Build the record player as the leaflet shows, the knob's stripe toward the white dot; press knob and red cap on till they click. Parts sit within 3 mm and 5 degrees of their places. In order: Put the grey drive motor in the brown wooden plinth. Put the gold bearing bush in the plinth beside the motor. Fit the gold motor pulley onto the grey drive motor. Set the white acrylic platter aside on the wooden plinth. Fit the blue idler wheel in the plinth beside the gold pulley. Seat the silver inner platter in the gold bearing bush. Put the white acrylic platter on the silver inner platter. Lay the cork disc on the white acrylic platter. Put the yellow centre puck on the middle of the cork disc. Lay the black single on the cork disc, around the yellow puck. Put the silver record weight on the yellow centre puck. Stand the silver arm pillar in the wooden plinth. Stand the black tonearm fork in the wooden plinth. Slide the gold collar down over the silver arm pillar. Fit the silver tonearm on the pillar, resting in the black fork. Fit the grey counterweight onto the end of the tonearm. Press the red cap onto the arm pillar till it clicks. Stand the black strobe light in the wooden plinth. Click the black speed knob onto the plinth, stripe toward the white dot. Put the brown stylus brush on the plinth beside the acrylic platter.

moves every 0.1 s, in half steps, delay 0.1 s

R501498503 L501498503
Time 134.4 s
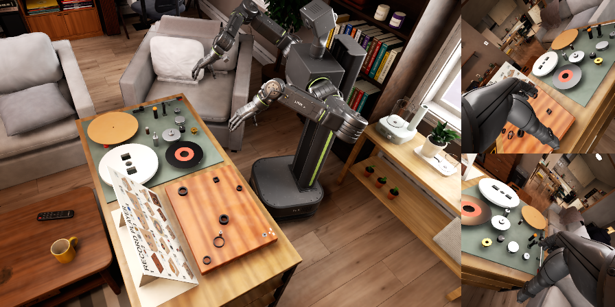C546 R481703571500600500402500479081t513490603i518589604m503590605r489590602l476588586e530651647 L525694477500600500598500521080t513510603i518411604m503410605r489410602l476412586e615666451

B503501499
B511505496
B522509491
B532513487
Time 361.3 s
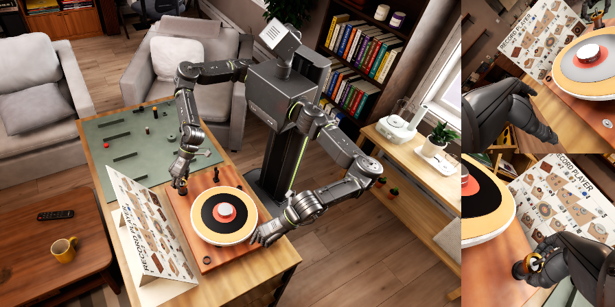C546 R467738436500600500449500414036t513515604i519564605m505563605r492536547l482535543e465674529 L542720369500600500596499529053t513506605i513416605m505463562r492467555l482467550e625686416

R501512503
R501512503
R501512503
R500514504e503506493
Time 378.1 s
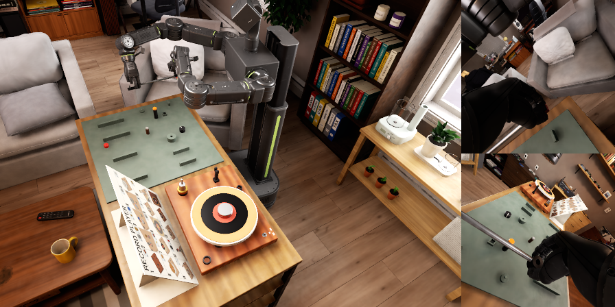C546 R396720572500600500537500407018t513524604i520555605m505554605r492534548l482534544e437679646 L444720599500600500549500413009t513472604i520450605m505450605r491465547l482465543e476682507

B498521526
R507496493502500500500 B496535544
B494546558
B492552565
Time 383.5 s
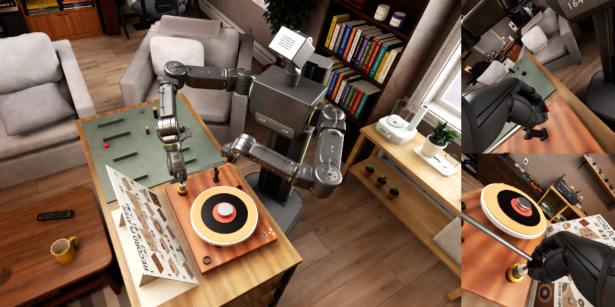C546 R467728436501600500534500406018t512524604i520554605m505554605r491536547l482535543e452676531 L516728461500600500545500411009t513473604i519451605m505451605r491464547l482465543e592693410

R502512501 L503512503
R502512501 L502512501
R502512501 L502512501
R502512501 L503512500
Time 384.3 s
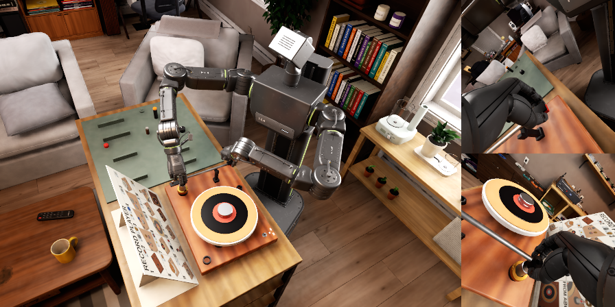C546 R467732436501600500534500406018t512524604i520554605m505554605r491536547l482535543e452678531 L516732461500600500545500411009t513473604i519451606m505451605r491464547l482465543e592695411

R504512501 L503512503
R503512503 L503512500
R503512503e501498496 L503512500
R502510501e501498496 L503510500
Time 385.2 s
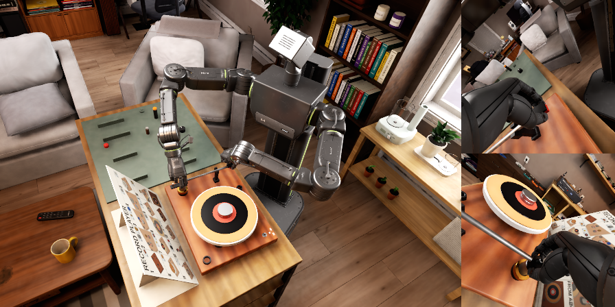C546 R467736436501600500534500406018t513524604i520555605m505555605r491536547l482535543e452678530 L516736461500600500546500411010t513474604i520451605m505450605r491464547l482465543e592697411

Rt500499500i500501500m500501500 Lt500501500i500499500m500499500
Rt500499500i500501500m500501500 Lt500501500i499498500m500499500
Rt500498500i500502500m500502500 Lt500501500i499498500m500498500
Rt500498500i500502500m500503500 Lt500502500i500498500m500497500
Rt500495500i500505500m500506500r500499501l500500501 Lt500505500i500493500m500494500r500501501l500500501
Rt500495500r500500503l501498502 Lt500506500i501491500m500492500r500501504l501502502
Rr500499503l500499503 Lr500501503l500501503
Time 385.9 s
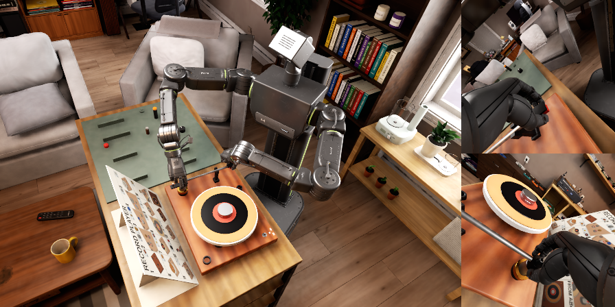C546 R467736436501600500534500406026t513521605i521558605m505559605r491536547l482535543e452678530 L516736461500600500546500411018t512477604i519447605m505446605r491465547l482465543e592697411

Ri499502500r500498504 Lr500501506
Rr500498503l500500505 Li500499500r500501504l500501505
Rr500499503 Lr500500504
R502494501 L502496501r500500502
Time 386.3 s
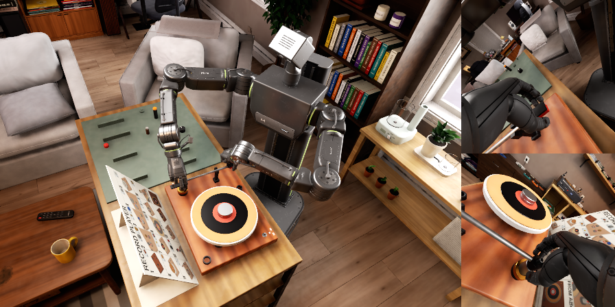C546 R467736436501600500534500406033t512517605i520562605m505562605r491534552l481533547e452678530 L516736461500600500546500411029t512481604i520439605m505440605r492466553l482467547e592697411

R502474501r500500502 L502476501
R500452503500502500500 L503456500
R491438508500506500500r500500502 L513444490500490500500
R480436515500514500500t500497500i500502500m500503500 L523446480500480500500
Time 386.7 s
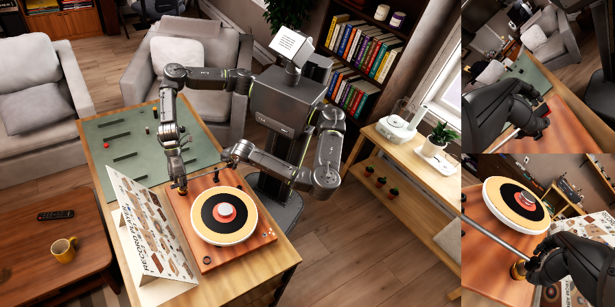C546 R467734436501600500534500406033t512517605i520562605m505562605r491533554l482533550e452677531 L516734461500600500546500411029t512481604i520439605m505440605r492466555l482468550e592696411

R473454517502526501500t500493500i500506500m500507500 L533458468500466500500
R469476519502536501500 L538472459500458500500e571476485
R467500519502544501500e500484526 L542482454500454500500e577478487
R461514523500548500500e500484526 L543486453500452500500e579480491
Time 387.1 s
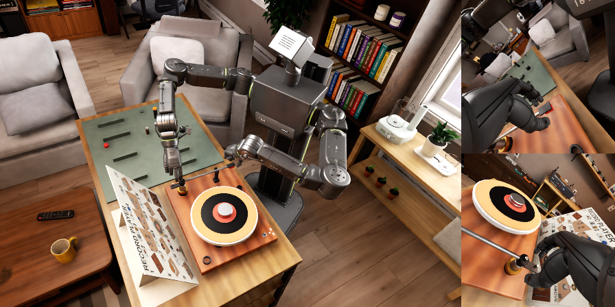C546 R463725439501600500522500403043t512512605i520567605m505568605r491533556l482533550e452674535 L520726456500600500559500419029t512481604i520439605m505440605r492466555l482468550e599692409

R456522523499550502500 L543488453500452500500e579482494
R452526525499550502500 L543488453500452500500
R446528523499550502500 L543488453500452500500
R440528521500550500500 L543486453500452500500
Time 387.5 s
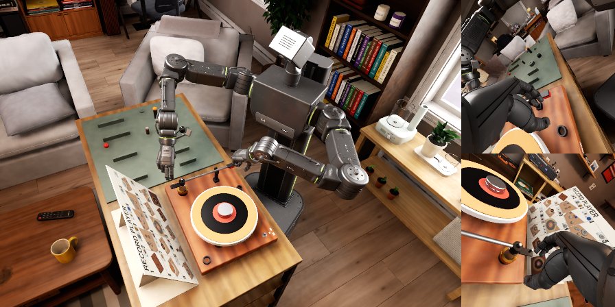C546 R456728442500600500495500400046t512510605i520568605m505569605r491533556l482533550e452672539 L526724449500600500578500438029t512481604i520439605m505440605r492466555l482468550e613688407

R435528517502548501500 L543486453500450500500
R429530512502548501500 L543488453500452500500
R421528509500548503500 L543488453500452500500
R417528505500550503500e501506480 L543488453500452500500
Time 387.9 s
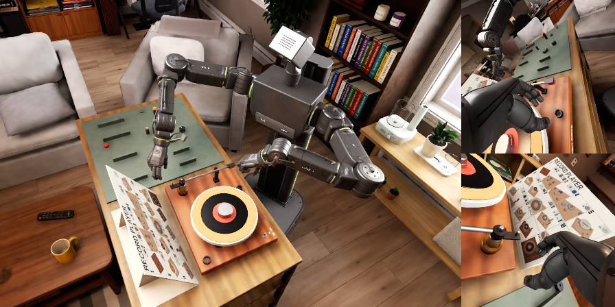C546 R446733445501600500471501404046t512510605i520568605m505569605r491533556l482533550e452673541 L532722442500600500591500458029t512481604i520439605m505440605r492466555l482468550e625686408

R409530501500550503500e501508470 L543486453500452500500
R403530499499550502500e501510460 L543486453500452500500
R398528496499550502500e502516456 L543486453500450500500
R395530493500550503500e505518445 L543488453500450500500
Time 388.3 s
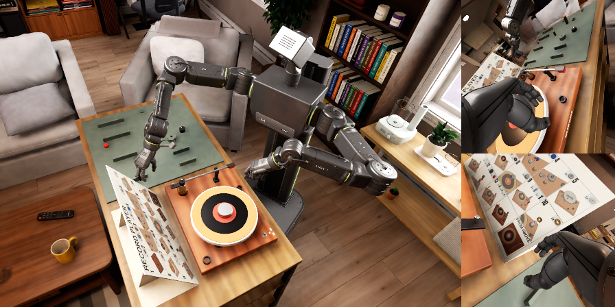C546 R430738445500600500443501418046t512510605i520568605m505569605r491533556l482533550e452675537 L540720433499600500599501488029t512481604i520439605m505440605r492466555l482468550e635685411

R391528492500550503500e508520435 L543488453498450499500
R392528491500548503500 L543488453498452499500
R404528492500544503500 L543486453500452500500
R419528492500540503500 L543486453500452500500
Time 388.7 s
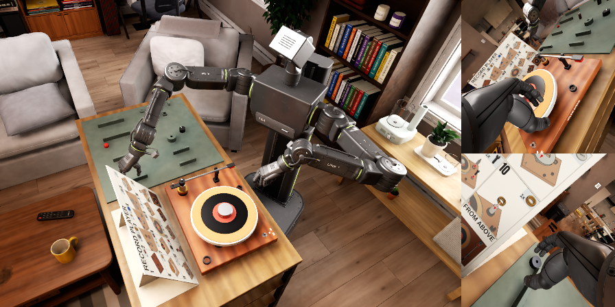C546 R413743444501600501423501437046t512510605i520568605m505569605r491533556l482533550e452678528 L547718425500600500599500516029t512481604i520439605m505440605r492466555l482468550e643684414

R445536495499528502500 L543486455500452500500
R467542497 L542488457500452500500
R483534499 L534492463500456500500
R494520501 L525498472498462499500
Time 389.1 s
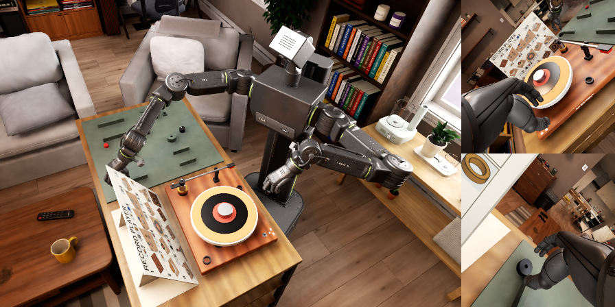C546 R402749443501600501413501452046t512510605i520568605m505569605r491533556l482533550e454683520 L553716417499600500591501542029t512481604i520439605m505440605r492466555l482468550e649684417

L519516479498476499500
L514530486
L512528492
R502498501
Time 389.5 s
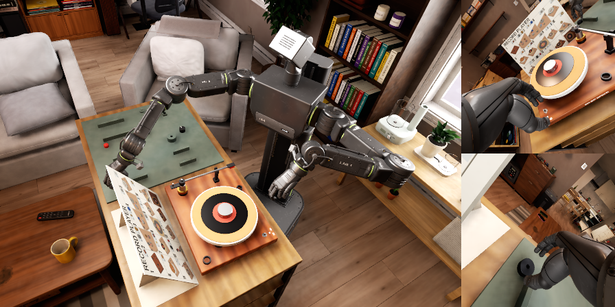C546 R401752443500600500412500452046t512510605i520568605m505569605r491533556l482533550e455685519 L557718413500600500583500556029t512481604i520439605m505440605r492466555l482468550e652685418

hold
L502502501
hold
hold
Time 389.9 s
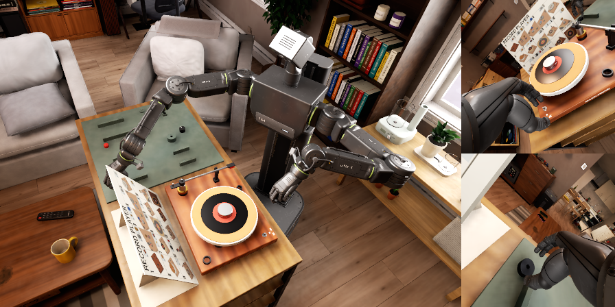C546 R401752443500600500412500452046t512510605i520568605m505569605r491533556l482533550e455685518 L558720412500600500583500556029t512481604i520439605m505440605r492466555l482468550e653685419

hold
L500498503
L499498504
hold
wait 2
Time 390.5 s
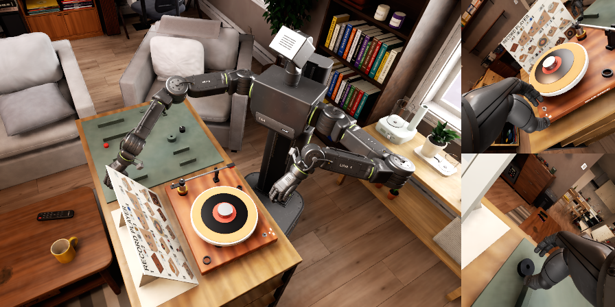C546 R401752443500600500412500452046t512510605i520568605m505569605r491533556l482533550e455685518 L558720412500600500583500556029t512481604i520439605m505440605r492466555l482468550e652685418

hold
R502514501
R502528501
R502540501
R502538501
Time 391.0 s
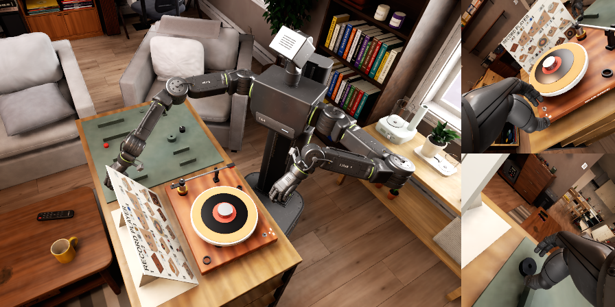C546 R401754442500600500412500452046t512510605i520568605m505569605r491533556l482533550e455686518 L558720412500600500583500556029t512481604i520439605m505440605r492466555l482468550e652685418

R502526501
hold
hold
Rt500504500i500497500m500497500
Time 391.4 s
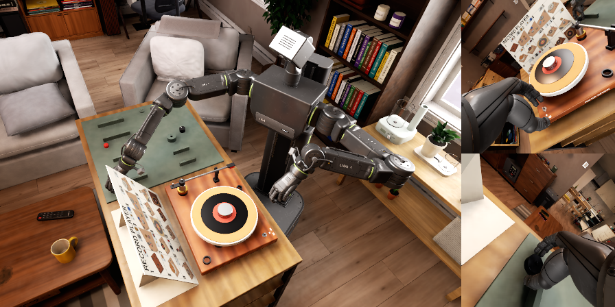C546 R401759442500600500412500452046t512510605i520568605m505569605r491533556l482533550e455689517 L557720412500600500583500556029t512481604i520439605m505440605r492466555l482468550e652685418

Rt500510500i500492500m500491500
Rt500512500i500488500m500488500
Rt500503500i500499500m500499500
Rt501505499i500499499m500499499r500501498l501500499
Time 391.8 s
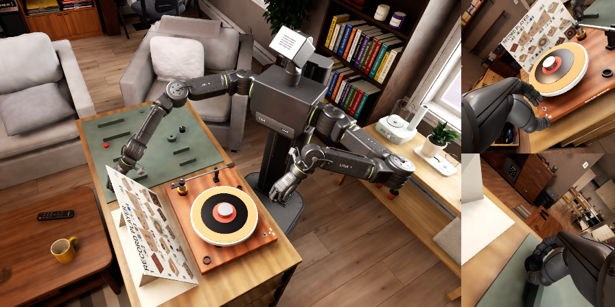C546 R401759442500600500412500452030t512518605i520560606m505560606r491533556l482533550e455689517 L558720412500600500583500556029t512481604i520439605m505440605r492466555l482468550e652685418

Rt501510498i500497499m500498498r500500497l501500498
Rt501510497m500496498
Rt501511498i499493499m500494499r500500498l500500498
Rr500500498l500500498
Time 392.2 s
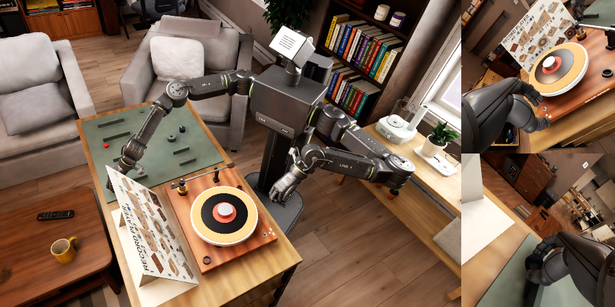C546 R401759442500600500412500452028t513520604i520561605m505561605r492533553l482533548e455689517 L557720412500600500583500556029t512481604i520439605m505440605r492466555l482468550e652685418

Rt500510498r500500498
Rr500500498l501501498
Rr500500498
hold
Rr500501498l500500498
hold
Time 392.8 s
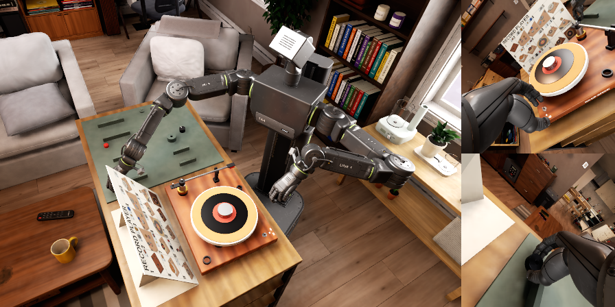C546 R401759442500600500412500452028t513520604i520560605m505560605r492534549l482534544e455689517 L558720412500600500583500556029t512481604i520439605m505440605r492466555l482468550e652685418

R500498503
hold
Rr500501499l500501499
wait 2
R505476504
R510454503499498502500
R529432505499494502500e490452525
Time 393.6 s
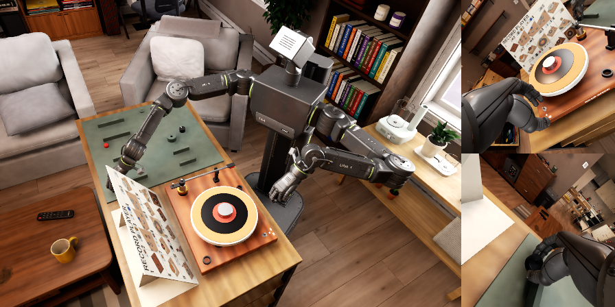C546 R401758442500600500412500452028t513520604i520560605m505560605r492535548l482535543e455689517 L557720412500600500583500556029t512481604i520439605m505440605r492466555l482468550e652685418

R553424507500488500500e490440538
R583432508500478500500e488448557
R609442511501470498500e486464566
R625452510501464498500
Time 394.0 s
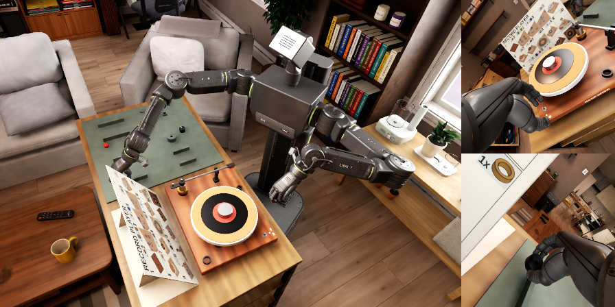C546 R407747443499600500415499447028t512520604i520560605m505560605r492535548l482535543e453680524 L558720412500600500583500556029t512481604i520439605m505440605r492466555l482468550e652685418

R633456509501462498500
R636456504501460498500
R635454498501456498500
R627452489501454498500e503474512
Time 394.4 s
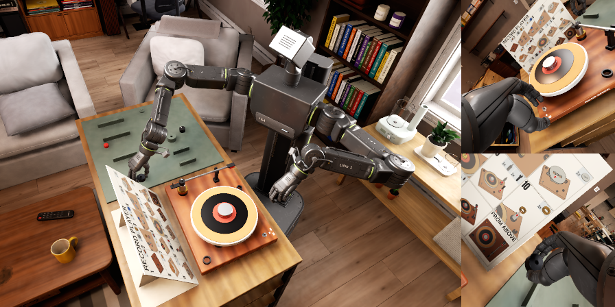C546 R427740444499600500427499431028t512520604i520560605m505560605r492535548l482535543e452676534 L557720412500600500583500556029t512481604i520439605m505440605r492466555l482468550e652685418

R617450479501452498500e505476497
R603450467501452498500e508474483
R589450459501452498500e510478472
R573454456500452500500e509482469
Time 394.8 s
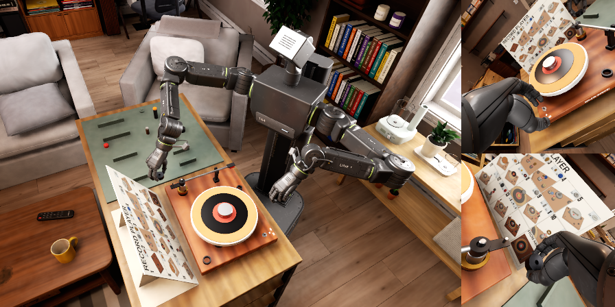C546 R445734442499600500445499417028t512520604i520560605m505560605r492535548l482535543e452672535 L558720412500600500583500556029t512481604i520439605m505440605r492466555l482468550e652685418

R560464461498456499500e508488471
R544490471498468499500
R529512480
R517520488501492498500
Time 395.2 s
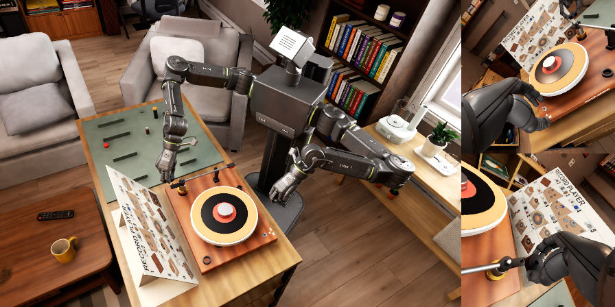C546 R457727434499600500470500405028t512520604i520560605m505560605r492535548l482535543e454670531 L558720412500600500583500556029t512481604i520439605m505440605r492466555l482468550e652685418

R508514496
hold
hold
hold
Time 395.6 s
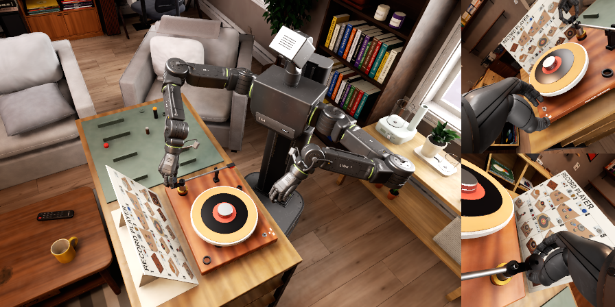C546 R459730433499600501473500404028t512520604i520560605m505560605r492535548l482535543e454671528 L558720412500600500583500556029t512481604i520439605m505440605r492466555l482468550e652685418

R502500501
R500504500498500499500
R500508497
R498510499
R500510500
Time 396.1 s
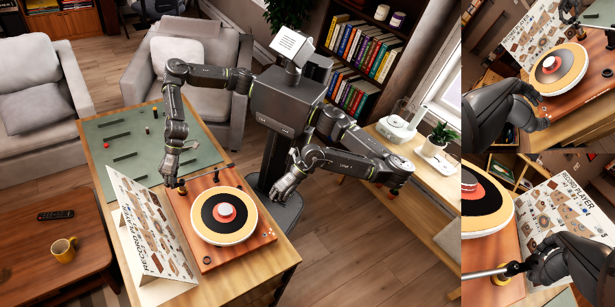C546 R459730432500600500473500404028t512520604i520560605m505560605r492535548l482535543e454671528 L558720412500600500583500556029t512481604i520439605m505440605r492466555l482468550e652685418

R500510503
R502510501
R502512501
R502512501
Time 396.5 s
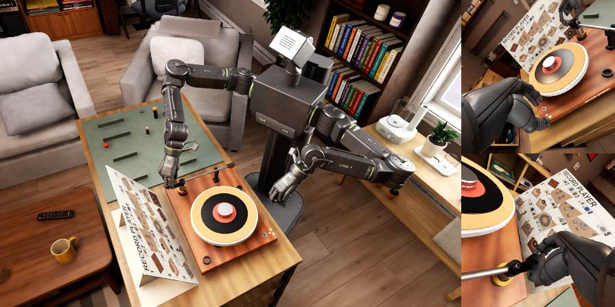C546 R459732432500600500473500404028t512520604i520560605m505560605r492535548l482535543e454672528 L558720412500600500583500556029t512481604i520439605m505440605r492466555l482468550e652685418

R500512503
R500508503
hold
hold
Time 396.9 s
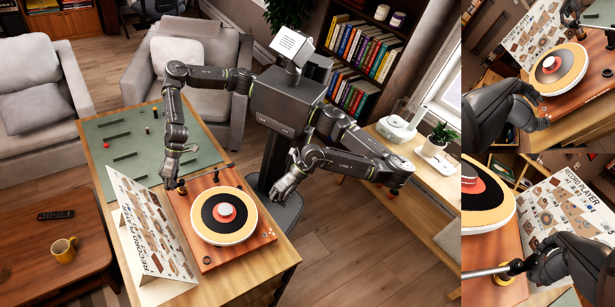C546 R459734432500600500473500404028t512520604i520560605m505560605r492535548l482535543e453673528 L558720412500600500583500556029t512481604i520439605m505440605r492466555l482468550e652685418

hold
R502500501t500508498i500495499m500496498r500501499
Rt500503500i500498500m500499500r500501500
Rt500499500i500501500m500501500r500499500
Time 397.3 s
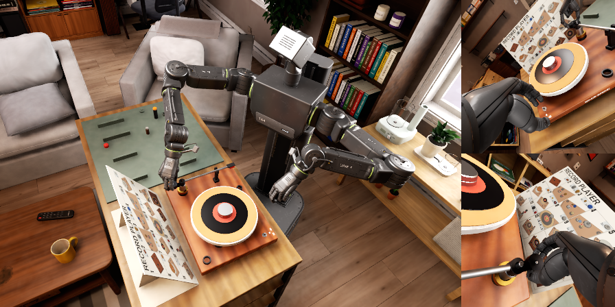C546 R459735432500600500473500404028t512520604i520560605m505560605r492535547l482535543e453673528 L558720412500600500583500556029t512481604i520439605m505440605r492466555l482468550e652685418

Rt500499500i500502500m500501500r500499500
Rt500498500i500502500m500502500
Rt500498500i500503500m500503500
Rt500494500i500505500m500506500r500500501l500499501
Rm500504500r500499503l500499503
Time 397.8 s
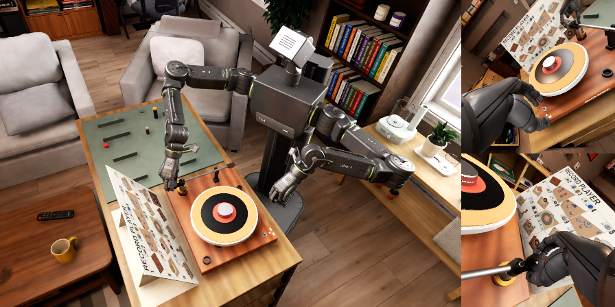C546 R459735432500600500473500404033t512517605i520563605m505563605r492535547l482535542e453673527 L558720412500600500583500556029t512481604i520439605m505440605r492466555l482468550e652685418

hold
Rr500499505l500499505
R500494503l500499503
R500476503r500500503l500500502
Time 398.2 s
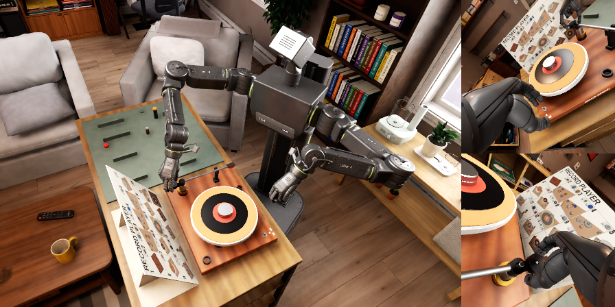C546 R459735432500600500473500404042t512512605i520567605m505567605r492534551l482534546e453673527 L558720412500600500583500556029t512481604i520439605m505440605r492466555l482468550e652685418

R498452506r500500503l500500501
R482436519500504500500l501500502
R461434536500510500500t500503500i500497500m500497500l501499502e499472540
R436458554500520500500t501503500i500499500m500499500
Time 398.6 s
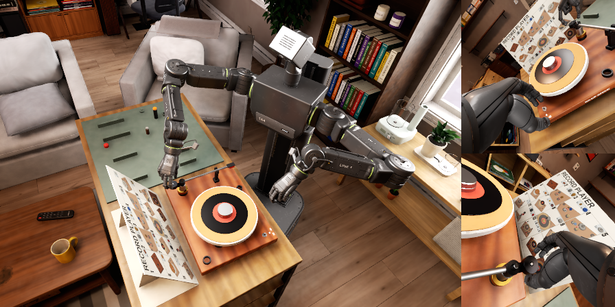C546 R459731432500600500473500404043t512512605i520567605m505567605r492533555l482533548e453672529 L558720412500600500583500556029t512481604i520439605m505440605r492466555l482468550e652685418

R418486567500530500500t501508499i500496500m500497499r500501499l500500499
R405512577500536500500t501500500i500499500m501500500r499500500l499500500
R397522584500538500500t500504500i500497500m500497500l500501500
R394528587502536501500t500499500i500499500m500499500l500500501e493522566
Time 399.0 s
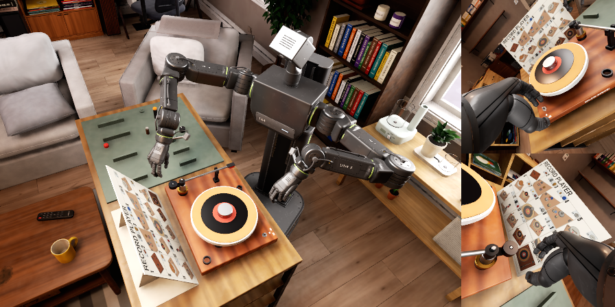C546 R446725442500600500460500409035t513517604i520564605m505564605r492534555l482533549e452671539 L558720412500600500583500556029t512481604i520439605m505440605r492466555l482468550e652685418

R393528589502536501500t500503500i500498500e496524563
R393530589502536501500t500499500i500499500m500499500e499518558
R392528590500538500500
R392530590500538500500
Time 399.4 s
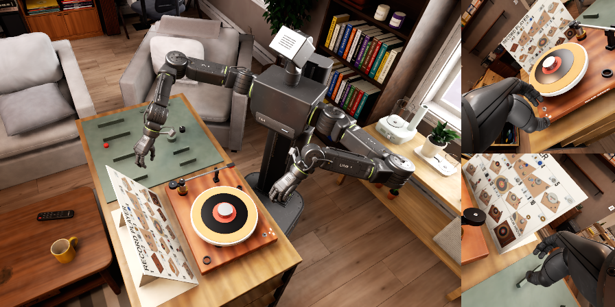C546 R429730456500600500442500419032t513518604i520562605m505563605r491533556l482533550e451675550 L558720412500600500583500556029t512481604i520439605m505440605r492466555l482468550e652686418

R392528590499536502500i500501500
R393528589500536503500
R393528589502536501500t500499500
R393528589502538501500e502510517
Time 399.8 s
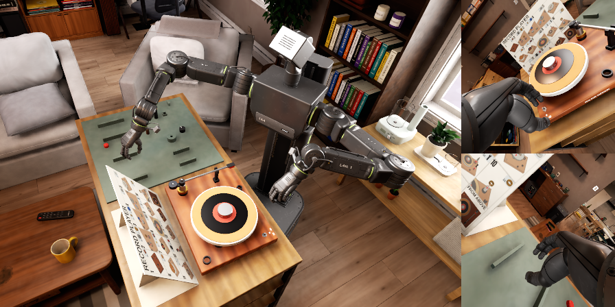C546 R411735470500600499426500432033t513517604i520563605m505562605r491533556l482533550e451679558 L557720412500600500583500556029t512481604i520439605m505440605r492466555l482468550e652686418

R393530589502538501500
R393528589500538503500
R393528589500536503500
R393528589500536503500
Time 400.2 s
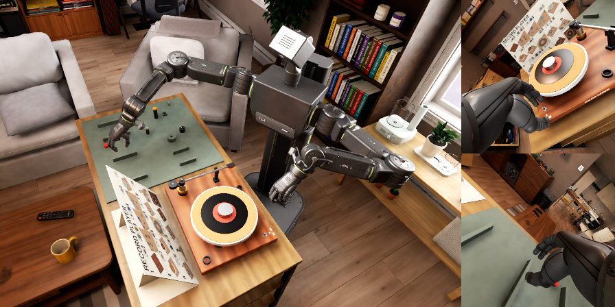C546 R393740485500600500414500449034t513516604i520563605m505562605r491533556l482533550e452681560 L557720412500600500583500556029t512481604i520439605m505440605r492466555l482468550e652685418

R394528587502536501500
R405528577502534501500
R420528564500530503500
R447534544500520503500
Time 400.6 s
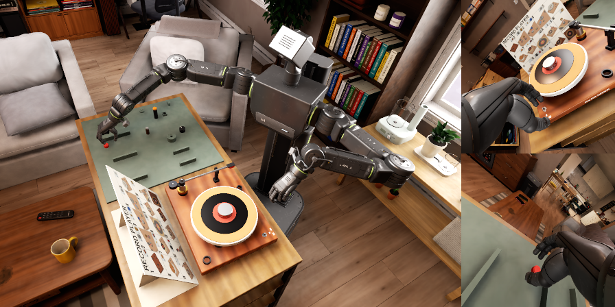C546 R376745499501600500405501467034t513516604i520563605m505562605r491533556l482533550e451684558 L557720412500600500583500556029t512481604i520439605m505440605r492466555l482468550e652685418

R467540528
R486532512
hold
R502506501
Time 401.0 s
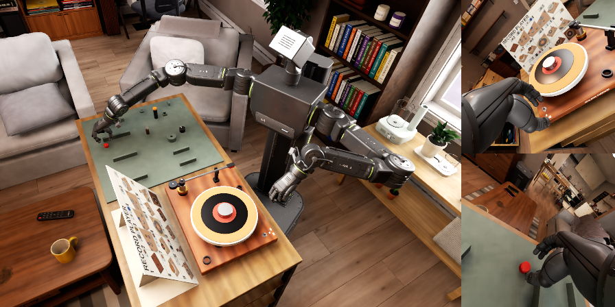C546 R368751505500600500403500476034t513516604i520563605m505562605r491533556l482533550e450687553 L557720412500600500583500556029t512481604i520439605m505440605r492466555l482468550e652685418

hold
hold
hold
hold
